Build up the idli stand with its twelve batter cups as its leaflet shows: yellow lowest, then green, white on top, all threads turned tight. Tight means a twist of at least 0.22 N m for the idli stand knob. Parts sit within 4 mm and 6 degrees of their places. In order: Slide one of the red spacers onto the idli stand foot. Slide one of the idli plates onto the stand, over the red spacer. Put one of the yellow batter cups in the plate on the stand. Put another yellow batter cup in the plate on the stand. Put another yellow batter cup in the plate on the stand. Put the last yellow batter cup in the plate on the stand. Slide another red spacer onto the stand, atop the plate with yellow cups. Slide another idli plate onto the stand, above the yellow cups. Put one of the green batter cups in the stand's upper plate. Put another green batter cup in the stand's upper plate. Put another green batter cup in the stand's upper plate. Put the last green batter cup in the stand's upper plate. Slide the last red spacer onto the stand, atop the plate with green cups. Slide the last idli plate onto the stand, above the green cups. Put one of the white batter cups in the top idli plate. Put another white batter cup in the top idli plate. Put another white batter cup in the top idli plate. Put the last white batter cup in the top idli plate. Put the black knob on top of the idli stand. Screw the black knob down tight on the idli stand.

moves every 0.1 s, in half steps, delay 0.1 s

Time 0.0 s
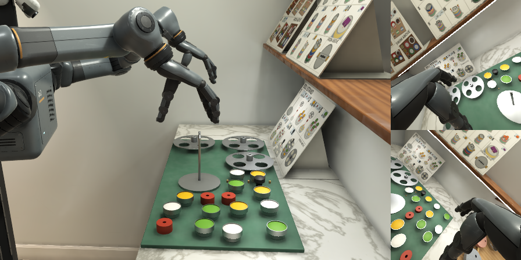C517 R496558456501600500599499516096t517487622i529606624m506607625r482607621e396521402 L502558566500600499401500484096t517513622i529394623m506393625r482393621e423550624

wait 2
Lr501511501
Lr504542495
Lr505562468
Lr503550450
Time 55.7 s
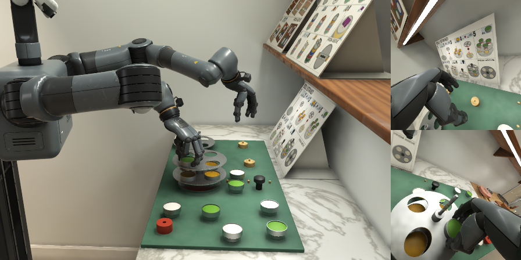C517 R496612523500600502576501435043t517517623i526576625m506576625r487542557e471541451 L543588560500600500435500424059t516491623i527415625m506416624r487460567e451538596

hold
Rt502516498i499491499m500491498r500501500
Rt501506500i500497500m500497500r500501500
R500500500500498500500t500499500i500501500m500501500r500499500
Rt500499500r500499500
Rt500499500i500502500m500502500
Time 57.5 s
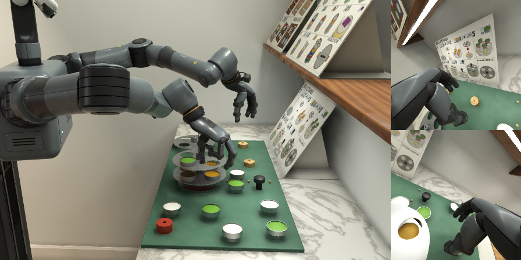C517 R518605498500600501594501465060t516508624i527585625m506584625r487540567e458537426 L542588559500600500434500425059t516491623i527415625m506416624r487460567e451538596

R566520422500474500500 L482536416500516500500e508508473
R566520424502474500500 L481540410500518500500e511514466
R566522426502474498500 L481544410500518500500e511516462
R566522426500474498500 L482548412500518500500
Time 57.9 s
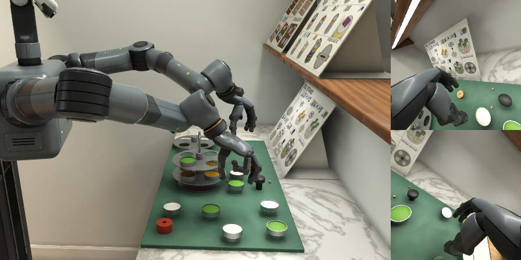C517 R532609481500600501599501485060t516508624i527585625m506584625r487540567e451538417 L538596541500600500425500434059t516491623i527415625m506416624r487460567e453540590

R564526426500474500500 L480556416500518500500
R564528426502474500500 L481564424500518500500
R563532429502474498500 L487574437498518500500
R558536435500476498500 L489582451498518500500e503538477
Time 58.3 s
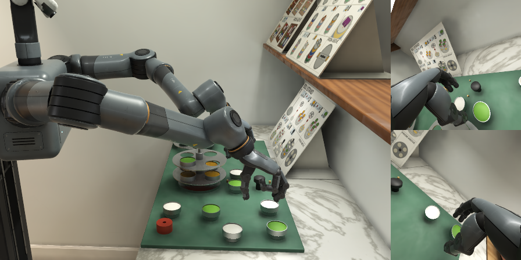C517 R546614464500600500600500505060t516508624i527585625m506584625r487540567e448540415 L534609523500600500417500444059t516491623i527415625m506416624r487460567e455546581

R539542458500484498500e516512512 L492572471500512500500e504532483
R520538481500492498500e514510510 L496552488500506498500e501524490
R507522495 L498528498
R500510498500500500500
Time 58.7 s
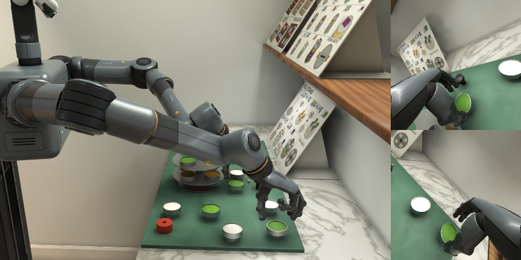C517 R553623456501600500599500516060t516508624i527585625m506584625r487540567e451543416 L533623517500600500413500451059t516491623i527415625m506416624r487460567e456553577

hold
L500500500
hold
R500502500t500502500i500498500m500497500 L500502500t501496500i500502499m500503500
R498510500t500505500i500496500m500495500 L498510500t501494500i500504499m500505500
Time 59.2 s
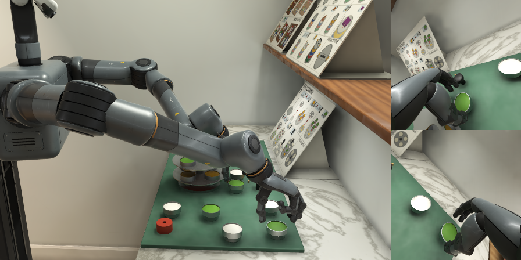C517 R553623456501600500599499516060t516508624i527585625m506584625r487540567e451544417 L533624517500600500413500451059t516491623i527415625m506416624r487460567e456554577

R498520500m500495500 L498520500i500505500
R498526500t500504500i500496500m500495500 L500526500t500496500i499505500m500505500
R500524500t500504500i500495500m500495500 L500524500t500496500i500505500m500505500
R500518500t500504500i500495500m500495500 L500518500t500496500i500505500m500505500
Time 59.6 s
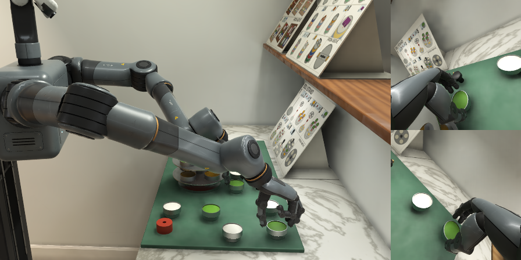C517 R552627456501600500599499516050t517513624i527581625m506579625r487540567e452546417 L533627517500600500413500451048t517486623i526421624m506421624r487460567e456556576

R500512500t500499500i499494500m500500499 L500514500t500501500i500504500m500499500
Ri499494500m500501500 Lt500496500i500501500m500502500
R500506500t501505499i500498499m500497499 Lt501487499i500504500m500506499r500500497
Rt501515498i500496499m500493499r500500498 Lt502478496i499508499m500510498
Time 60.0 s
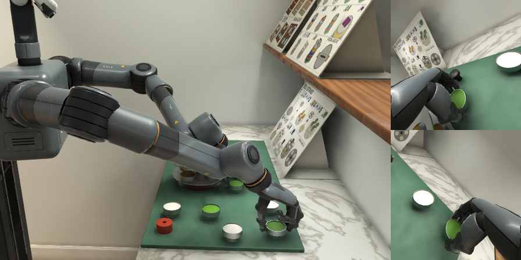C517 R553629456501600500599499516047t516512624i526575625m506577624r487540567e453547417 L533630517500600499413500451046t517486624i526424625m506422624r487460567e456558576

Rt502523496i499492498m500489497r500500497 L500498502t502478496i499509499r500500497
Rt502522496i499490498r500500497 L500486502500502502500t502478495i499511498m500512497r500500497
R500498500t501522496i499489498m500488497r500500497 L500468500500504502500r500500497
R500482500r500500497 L500448500500516500500r500500497
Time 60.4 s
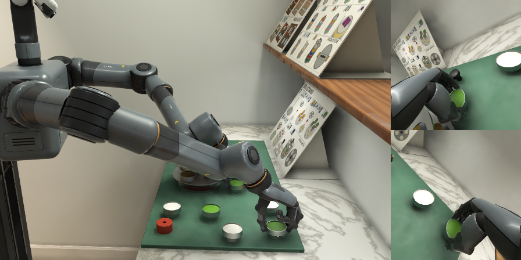C517 R553630456501600500599499516044t517515623i526575624m506575624r487540564e453547417 L533629518500600500412499452043t517483623i526424625m506423625r487460563e456557576

R497462506500498500500r500500497e497494496 L498436502500528500500r500500497e499456536
R484442529500496500500t502522496m500489497r500500497e489472493 L495430507500532500500e494452545
R469436553500494500500 L490434512498534500500r500499498e493458549
R458442573500492500500r500501497 L483440521498534500500
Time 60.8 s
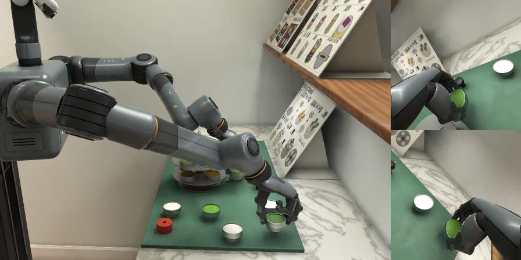C517 R551623458500600500599500517043t516515623i526575624m506575624r487540560e451544416 L533617518500600500405500468043t517483623i526424625m506423625r487460559e455549583

R451454584500492500500 L474448532500534500500
R450460588500492500500 L469458539500534500500r500499499
R450462590500492500500r500501499 L464468545500534502500
R448466592500490500500e510484515 L460476548500534502500
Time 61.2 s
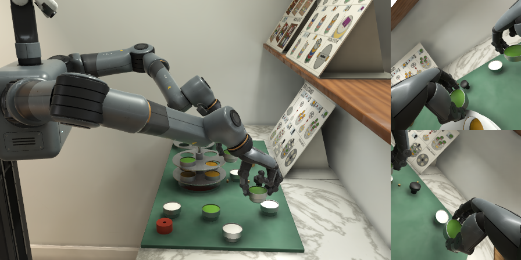C517 R542612476501600500597499523043t516515623i526575624m506575624r487541557e449540415 L528605524501600500400501493043t517483623i526424625m506423625r487459558e451542598

R446470592500490502500 L459484550498534500500
R446472590500492502500 L457490553498534502500
R449476586500492500500 L459496552500534502500e453488565
R459480570500494500500 L466510543500530500500e461496550
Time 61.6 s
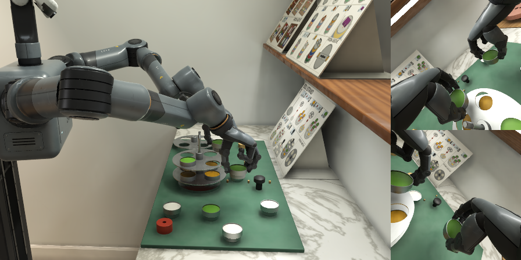C517 R530605496500600500596499529043t516515623i526575624m506575624r487542557e452537419 L519601535501600499402501519043t517483623i526424625m506423625r487458557e442540615

R471484551500496502500 L474526532500522502500e472506534
R485492524 L486526516500512502500e486510518
L497516505e497504505
R500500498
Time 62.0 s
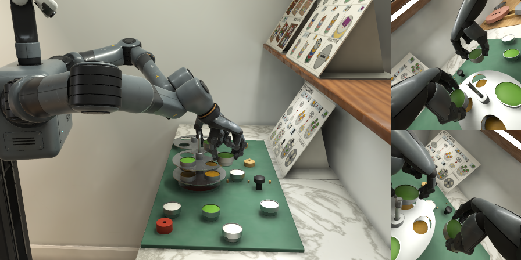C517 R524602508500600500595500532043t516515623i526575624m506575624r487542557e455536422 L513605543501600500407501536043t517483623i526424625m506423625r487458557e436540624

L500502498
hold
L498500502
hold
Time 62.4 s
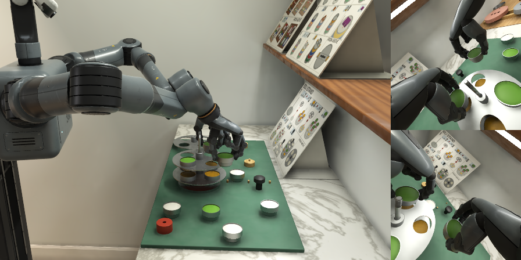C517 R524602507500600500595500532043t516515623i526575624m506575624r487542557e455536422 L513606542501600500407501536043t517483623i526424625m506423625r487458557e436540624

hold
L500504498
L499508496
L500512498
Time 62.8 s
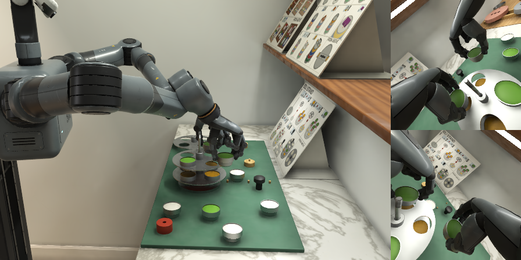C517 R524602508500600500595500532043t516515623i526575624m506575624r487542557e455536422 L513606543501600500407501536043t517483623i526424625m506423625r487458557e436540624

L500514500
L498516500
L498516500
L500512500
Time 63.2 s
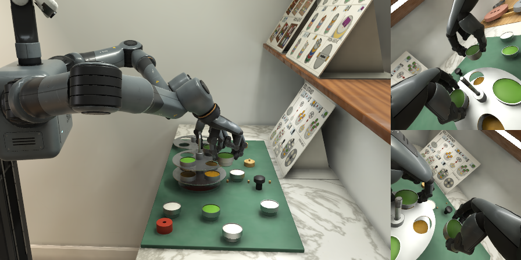C517 R524602508500600500595500532043t516515623i526575624m506575624r487542557e455536422 L513609542501600500407501536043t517483623i526424625m506423625r487458557e437542623

L500508500
hold
hold
hold
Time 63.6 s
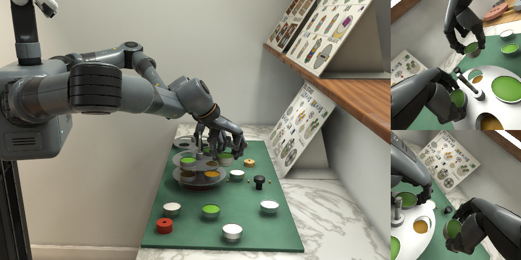C517 R524602508500600500595500532043t516515623i526575624m506575624r487542557e455536422 L513611542501600500407501536043t517483623i526424625m506423625r487458557e437543623

hold
hold
hold
L500498500
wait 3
Lt501489499i500505500m500506499
L500500500500498500500t500499500i500501500m500501500
Lt500501500i500499500m500499500
Lt500501500i500498500m500498500
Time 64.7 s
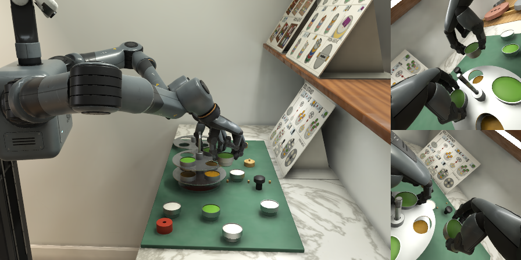C517 R524602508500600500595500532043t516515623i526575624m506575624r487542557e455536422 L513611542501600500406501535046t517485624i526423625m506422625r487458557e437543623

L498498500t500501500i500498500m500498500
L498492500t500502500i500497500m500497500
L500464500500494500500t500506500i501494500m500494500r500501503
R497498505 L507438505500488500500m500496500r500501505
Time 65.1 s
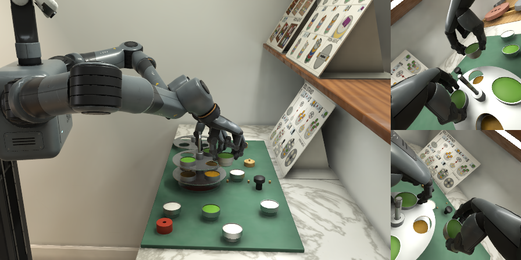C517 R524602508500600500595500532043t516515623i526575624m506575624r487542557e455536422 L513610542501600500406501535051t517487624i527420625m506419625r487458557e437543623

R487494524 L535450521500480500500r500501505
R474490546 L564480537500472500500t500501500r500501506e515490480
R466494561 L579510545500470500500e524504472
R466500563 L581526547500470500500r500500503e526518472
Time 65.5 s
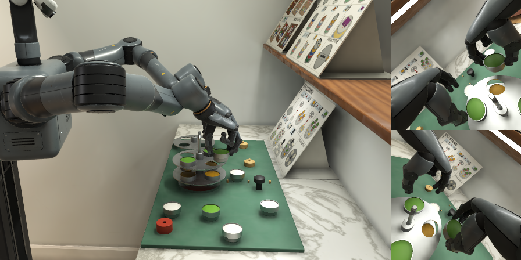C517 R520601514500600501595500532043t516515623i526575624m506575624r487542557e457536425 L523601548501600500402501518059t517491624i527416625m506416625r487460564e438539621

R474512546498498502500 L566528537500476500500e525524474
R484522527 L544520526500484498500r500500501e518516481
R491522509 L522510513502490498500
R496514501502500500500
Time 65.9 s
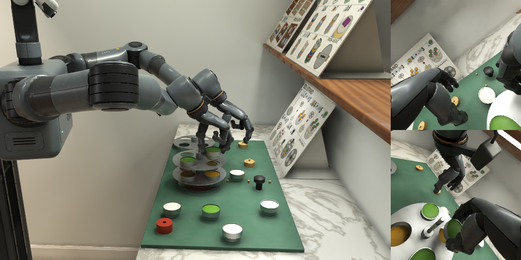C517 R515604523499600500594501533043t516515623i526575624m506575624r487542557e461536431 L536607555500600499400500502059t517491624i527416625m506416625r487460566e442542616

hold
R500500500
hold
hold
R500502500
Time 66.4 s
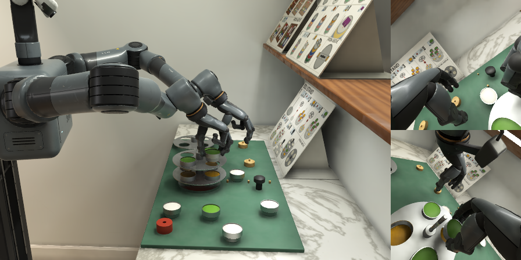C517 R515605523499600501594501533043t516515623i526575624m506575624r487542557e462538431 L536607555501600500400501501059t517491624i527416625m506416625r487460567e443543616

R500508500498500500500t503522497m500488497r500501500
R500514500
R500516500
R500518500
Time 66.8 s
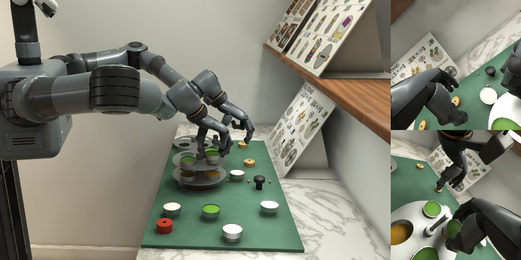C517 R515607523499600500594501533043t517515624i526575624m506575624r486543557e462538431 L536607555501600500400501501059t517491624i527416625m506416625r487460567e443543616

R498518500
R498512500
R500508500
hold
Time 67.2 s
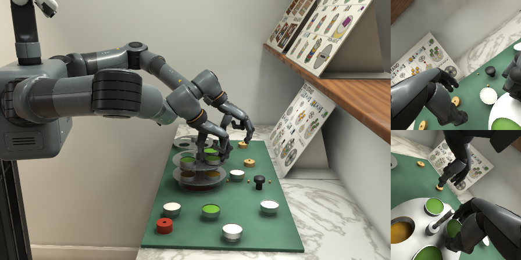C517 R515611523499600500594501533043t517515624i526575624m506575624r486543557e463540432 L536607555501600500400501501059t517491624i527416625m506416625r487460567e443543616

hold
hold
Rt501511499i500495500m500494499
R500500500500498500500t500501500i500499500m500499500
Rt500499500i500501500m500501500
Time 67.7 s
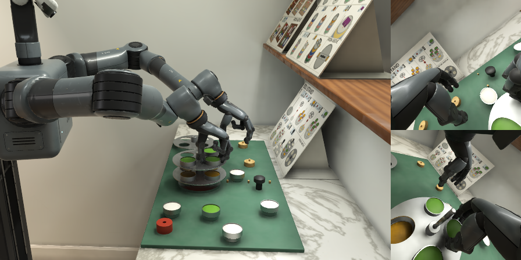C517 R515611523499600500594501533044t517515624i526575624m506575624r486543557e463541432 L536607555501600500400501501059t517491624i527416625m506416625r487460567e443543616

Rt500499500i500502500m500502500
Rt500499500i500502500m500502500
R498494500t500498500i500503500m500503500
R500464498502498500500t500496500i501505500m500506500r500498504e491476495
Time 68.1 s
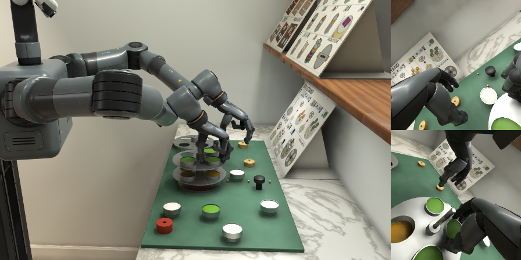C517 R515611523499600500594501534049t517512624i526577625m506578625r486543557e463541432 L536607555501600500400501501059t517491624i527416625m506416625r487460567e443543616

R499436492504496501500t500498500r500498506
R495438462506490503500i500503500r500498507
R488460429509486505500r500499505 L497498492
R485480405511486505500r500499504 L488496461
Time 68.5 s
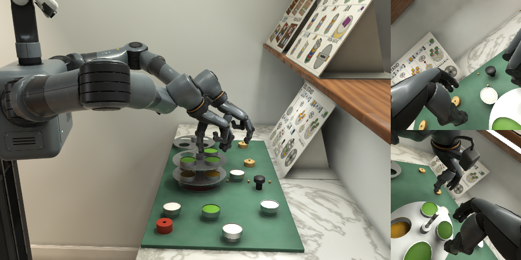C517 R515600518498600503592501539056t517510624i527582625m506583625r487541563e458535427 L536607555500600500400500501059t517491624i527416625m506416625r487460567e443543616

R482494398511486505500 L478490426
R472506401509484505500 L471488407
R461514409509484505500 L470488401e526492452
R450520418509484507500 L470492399e526490444
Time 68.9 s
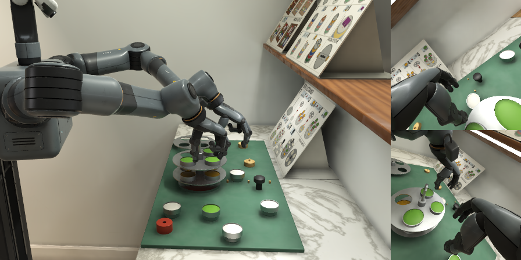C517 R509600497494599510587500549056t517510624i527582625m506583625r487540566e440534410 L531605539500600500400500501059t517491624i527416625m506416625r487460567e446543611

R441524422509486507500 L467496398e526496440
R437526424507486507500 L467504398e524502438
R437528424507484507500 L467510398e523506432
R437526424507484507500 L470520399e520512428
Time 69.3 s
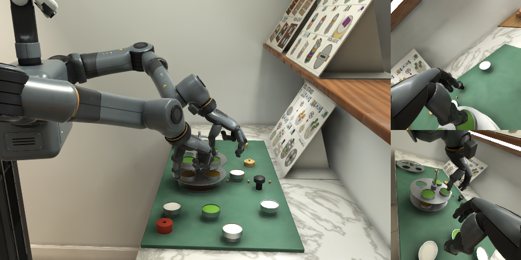C517 R496605480489598516581499559056t517510624i527582625m506583625r487540566e420533401 L523605516500600500400500501059t517491624i527416625m506416625r487460567e452542597

R437526426507484509500 L470526401e518518425
R437526426507484509500 L470532401e513522421
R439526424507484509500 L470536403e509526418
R437526426507484509500e439514498 L471540405e501526419
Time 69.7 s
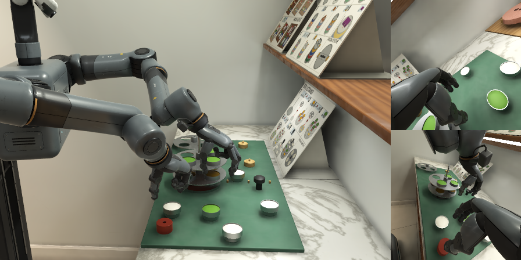C517 R482611463483597520574499567056t517510624i527582625m506583625r487540566e402532399 L517611494500600500400500501059t517491624i527416625m506416625r487460567e455545581

R440524430507484509500 L474542413e497526424
R452520444505486507500 L481544440e496528444
R466514460503490508500 L490544469e497526466
R483508480 L497528490
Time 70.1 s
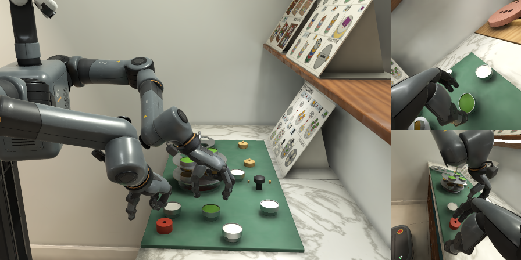C517 R470615450477595523567498574057t517510624i527582625m506583625r487540566e389535399 L511621478499600500400499501059t517491624i527416625m506416625r487460567e455551564

hold
hold
hold
Rt500502500i500498500m500497500 L500510500t500497500i500502500m500503500
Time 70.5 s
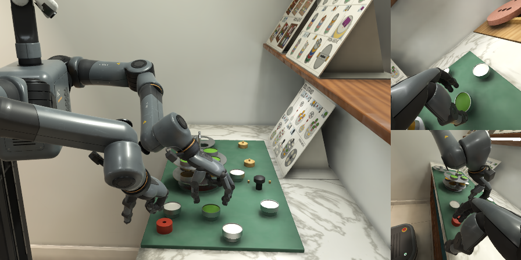C517 R468616448475594523566499575057t517510624i527582625m506583625r487540566e388535399 L511623478500600500400500501059t517491624i527416625m506416625r487460567e455553563

Rt500503500m500498500 L500522500t500495500i500505500m500505500
Rt500509499i500495500m500495499r500501498 L500528502t500495500m500505500
Rt500500499i500499500m500499500r500501500 L500524502t500495500i500505500m500506500
Rt500499500r500500501 L500518500t500496500i500505500m500506500
